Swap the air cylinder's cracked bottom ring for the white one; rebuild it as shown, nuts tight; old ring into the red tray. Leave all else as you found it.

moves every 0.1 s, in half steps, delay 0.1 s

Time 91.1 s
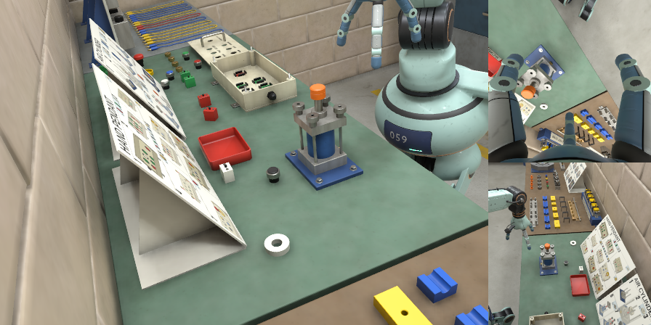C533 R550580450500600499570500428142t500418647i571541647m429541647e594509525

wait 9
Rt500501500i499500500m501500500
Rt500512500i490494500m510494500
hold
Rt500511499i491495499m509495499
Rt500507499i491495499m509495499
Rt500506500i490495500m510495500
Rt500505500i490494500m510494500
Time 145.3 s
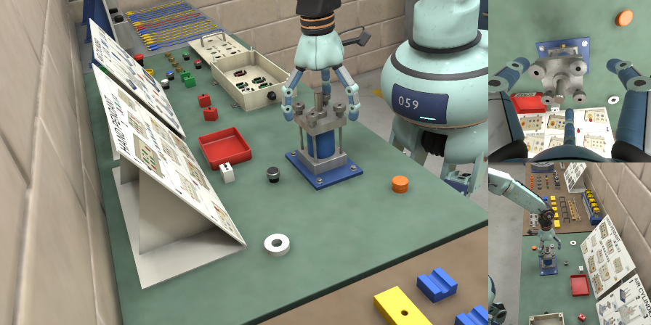C533 R520602438500600500473500404124t500427646i560535647m440534647e571484481

Rt500503501
R499500499
Rt500503501
hold
R490502498t500504500
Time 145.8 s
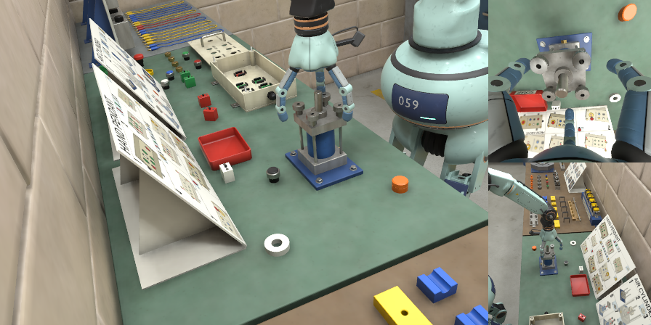C533 R518602438500600500473500404123t500429647i560535647m440534647e570484481

R475502499
R466502499
R463502496t500501500
R466500491t500499500
R468500486t500498500
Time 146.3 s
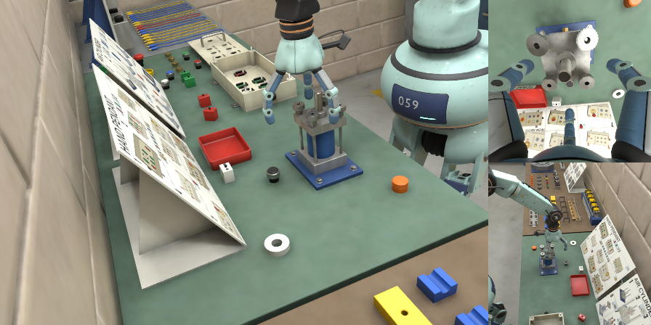C533 R511603437500600500473500404121t500433646i560535647m440534647e566487480

R471500481
R472502477
R477502478
R481502482
R484500483
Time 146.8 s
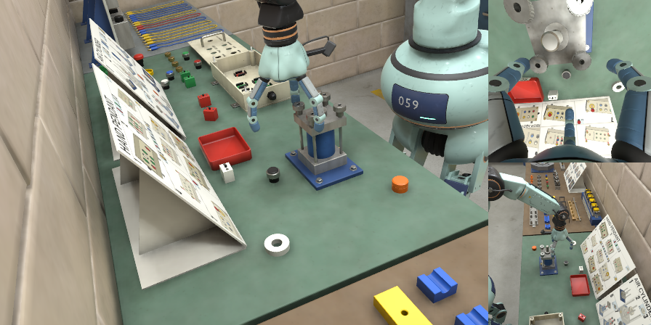C533 R504603433500600500473500404124t500427646i560535647m440534647e561491476

R488500478t500505501
R495500474t500507502
R505500473t500509502
R513500476t500510502
R522502479
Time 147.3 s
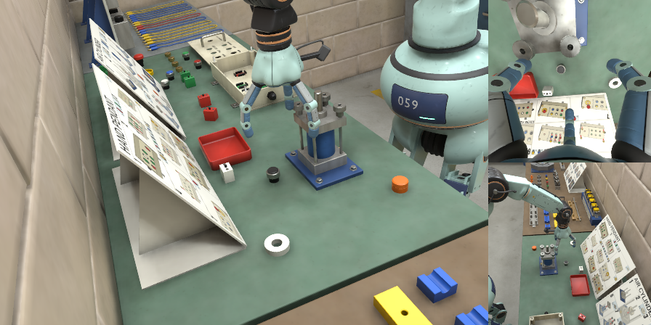C533 R501603427500600500475500403122t500431647i560535647m440534647e559494474

R527502488
R524500496t500498500
R520500503t500496499
R520500509t500495499
R518500516t500494499
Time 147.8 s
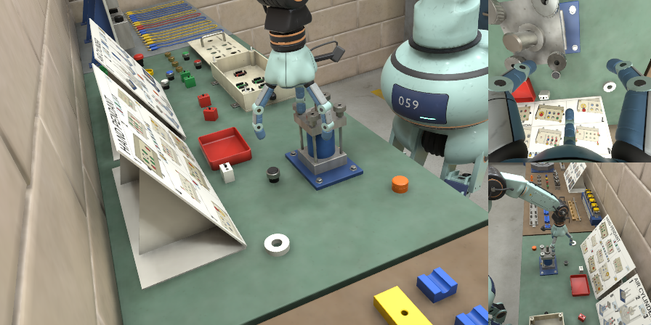C533 R507603425500600500474500404118t500437648i560535647m440534647e562493473

R513500523t500491499
R505500526t500490498
R495498527t500490498
R488498525t500491498
R481500521
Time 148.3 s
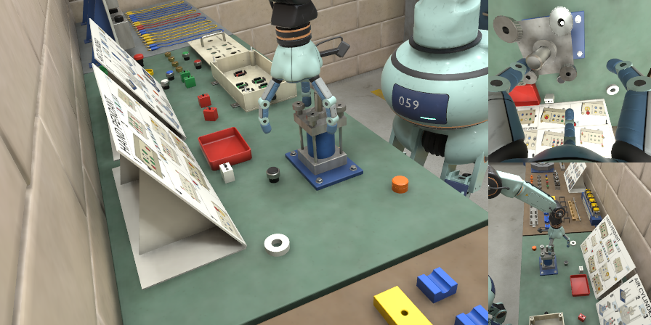C533 R509603430500600499472499404124t500429646i560535647m440534647e564490476

R478502512
R480500505t500504501
R480500497t500505501
R480500491
R483500485t500505501
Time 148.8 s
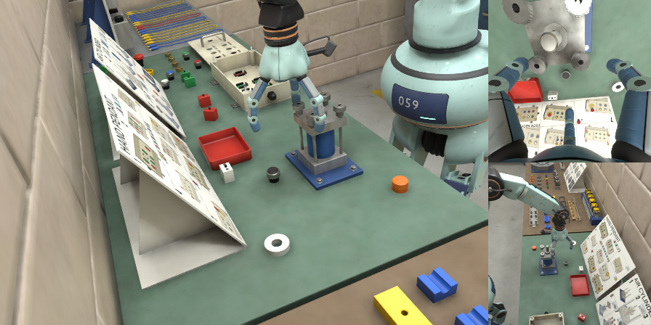C533 R504603433500600500473500404125t500427646i560535647m440534647e561491476

R488500478t500506501
R494500476t500508502
R502500473t500509502
R508500476t500510502
Rt500507501
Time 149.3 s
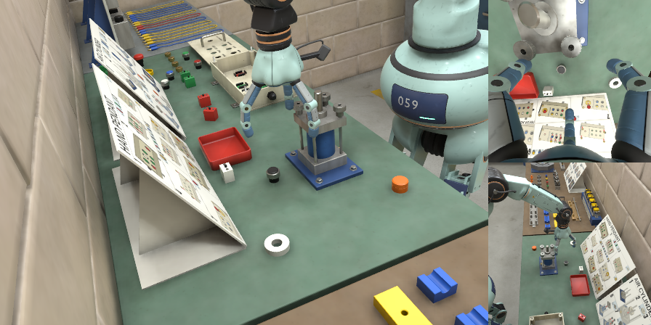C533 R501603428500600500475500403122t500431647i560535647m440534647e559494474

hold
Rt500501500
Rt500497499
R503500497t500495499
R512498492t500494499
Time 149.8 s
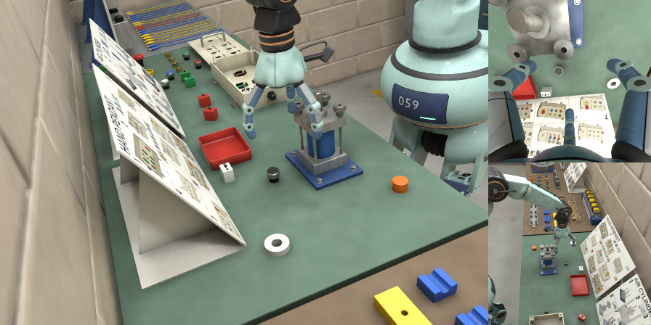C533 R502603426500600500474500404119t500436647i560535647m440534647e559494473

R519498491t500494499
R523500495t500494499
R523500503t500494499
R521500511t500493499
R519500518t500492499
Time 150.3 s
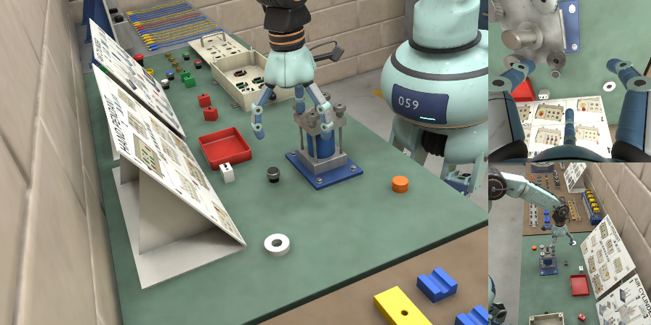C533 R507603425500600500474499404119t500435647i560535647m440534647e562493473

R513500523t500490499
R506500527t500489498
R498500527t500490498
R489500524
R485500519
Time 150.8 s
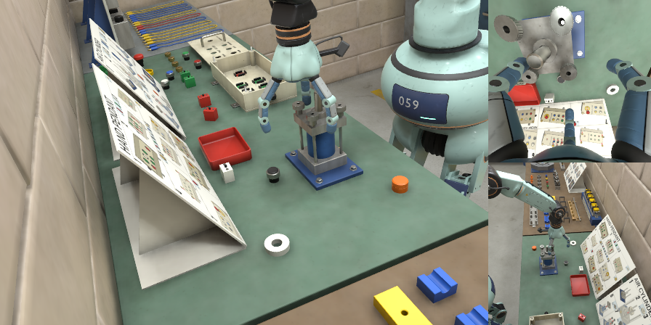C533 R509603430500600500473500404125t500427646i560535647m440534647e564490476

R483500514t500504501
R480500505t500506501
R479500498t500506501
R479500492
R482500487t500505501
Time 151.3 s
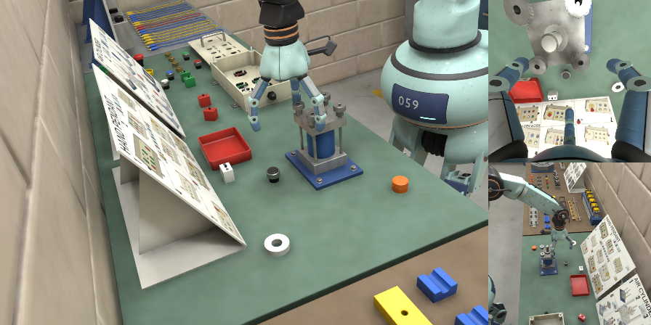C533 R504603433500600500473500404125t500427646i560535647m440534647e561491476

R486500480t500506501
R492500474t500507501
R501500472t500509501
R511500473t500510502
R519500479
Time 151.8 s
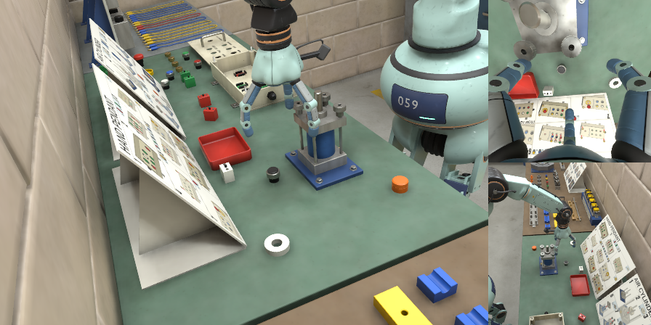C533 R501602428500600500475500403122t500431646i560535647m440534647e559494474

R524502485t500504501
R523500492t500499500
R520500501t500496499
R520500506t500495499
R518500513
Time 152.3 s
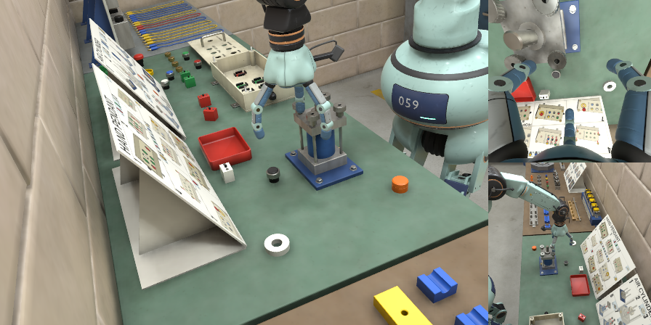C533 R506603425500600500474500404118t500436647i560535647m440534647e562493473

R515500522t500493499
R508500526t500491499
R499500525t500490498
R491500525t500490498
R482500522t500491498
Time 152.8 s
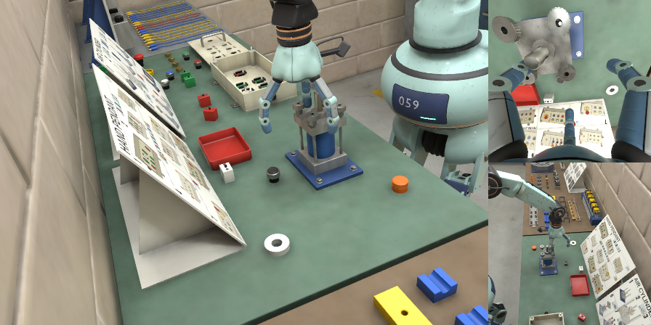C533 R509603430500600499472500404122t500431647i560535647m440534647e564490475

R480500516t500496499
R480500508t500501500
R480500499t500505501
R478500494
R481500488t500505501
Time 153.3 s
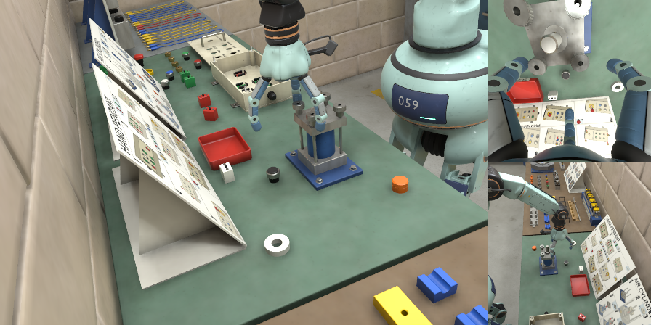C533 R504603433500600500473500404125t500426645i560535647m440534647e562491476

R485500481t500506502
R492500477t500507502
R499500473t500508502
R508500473t500509502
R518500478t500508501
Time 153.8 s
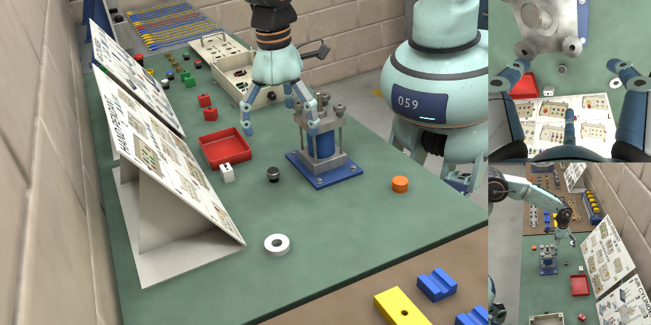C533 R501602428500600500475500403123t500430647i560535647m440534647e559493474

R523502484
R526502492
R524500499t500497499
R521498505t500495499
R517500512t500494499
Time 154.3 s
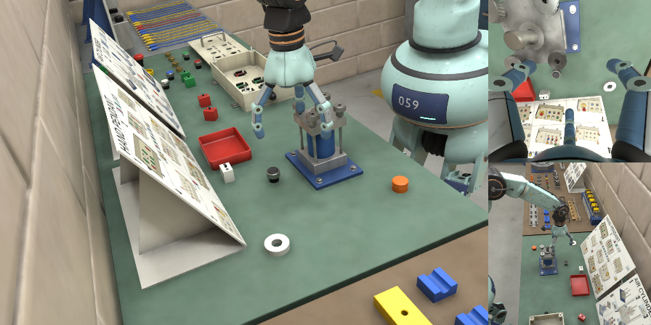C533 R507602425500600500474500404118t500436647i560535647m440534647e562493473

R515500519t500492499
R509500524t500491499
R501500527t500490499
R492500527t500490499
R484500524t500491498
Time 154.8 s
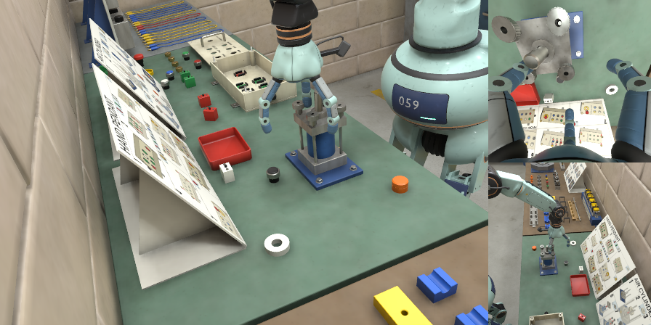C533 R510602430500600500472500404122t500431647i560535647m440534647e564490475

R480500516
R480500508t500502500
R480500502t500505501
R479500495t500505501
R481500488t500505501
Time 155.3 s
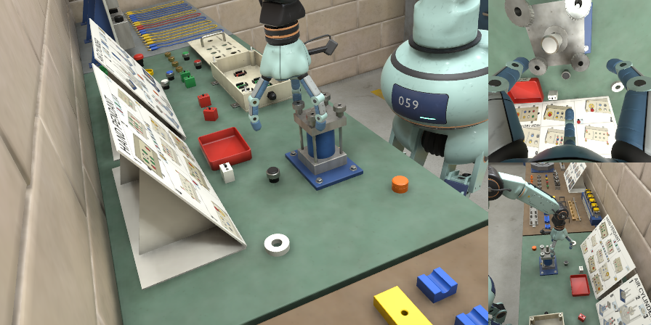C533 R504602433500600500473500404125t500427646i560535647m440534647e562491477

R485500481t500505501
R492500477t500506501
R498500474t500508501
R506500475t500509502
R516500476
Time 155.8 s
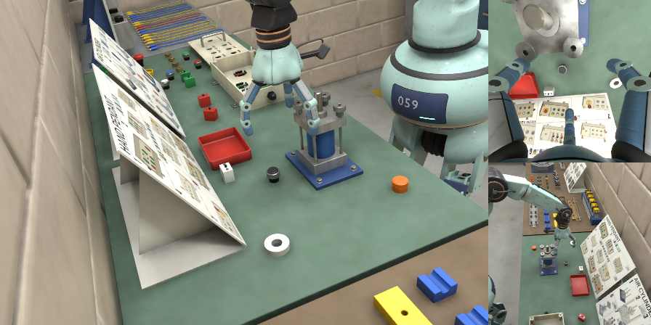C533 R501602428500600500475500403123t500430646i560535647m440534647e559493474

R522502482t500505501
R523502489t500501500
R523500498t500498499
R521500505t500496499
R518498510t500495499
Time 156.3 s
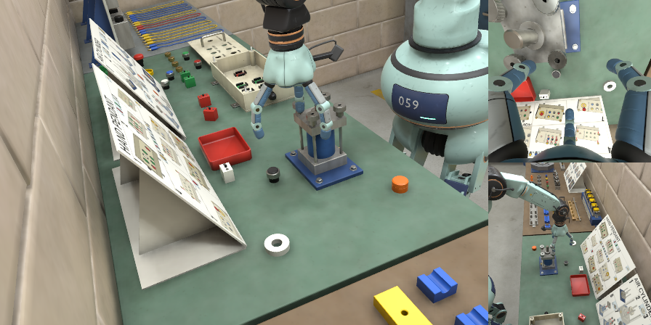C533 R506602425500600500474500404119t500436647i560535647m440534647e562493473

R514500517t500494499
R508502523t500494499
R501500524t500494500
R494500522t500496500
R488500519
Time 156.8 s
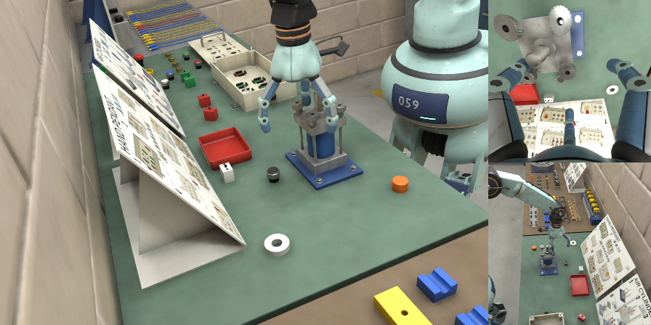C533 R509602430500600500473500404123t500429646i560535647m440534647e564490475

R484500515
R481500509t500501500
R480500502t500503500
R479500495
R480500491t500503500
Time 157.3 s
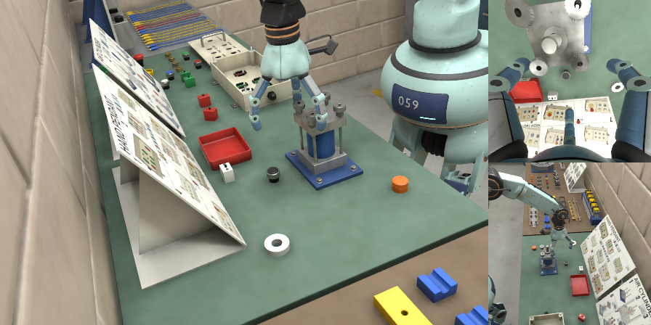C533 R504602433500600500473500404124t500429646i560535647m440534647e562490477

R485500484t500504501
R491500479
R496500476t500504501
R501500480t500505501
hold
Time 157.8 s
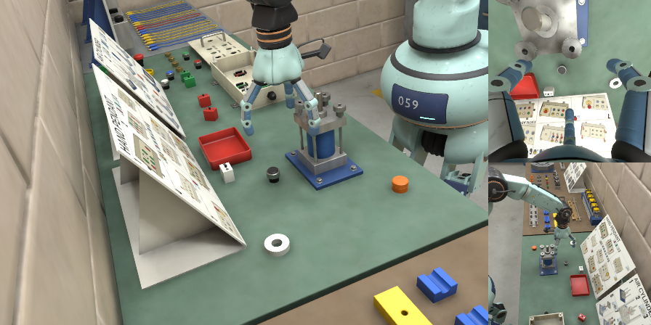C533 R501602428500600500474500403122t500431647i560535647m440534647e559493474

R503502497t500502500
hold
Rt500499500
hold
R502500496t500498500
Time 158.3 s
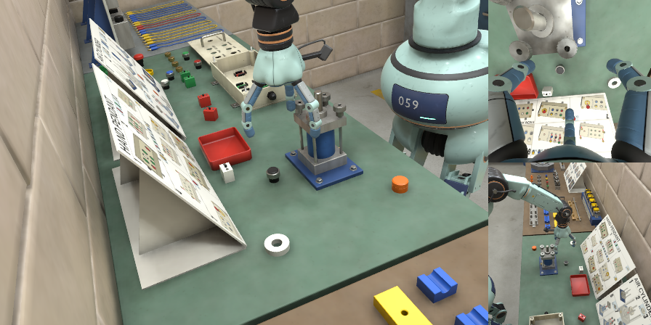C533 R501602427500600500474500404120t500434647i560535647m440534647e559494473

R500500486t500497499
R499494479
R499478487500504500500
R501466504500508500500
R505462517500510500500
